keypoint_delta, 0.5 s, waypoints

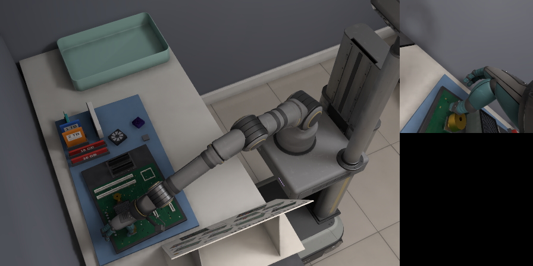R -278 1326 563, -26 96 -8, -92 -27 -29, 55, tips 17 6 105, 20 73 105, 6 74 105. Base. Camera 1398, -2 81 58, 100 2 0

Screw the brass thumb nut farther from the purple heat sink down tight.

R506501525496498499504500501t492501499i500500500m500500500 B500500500
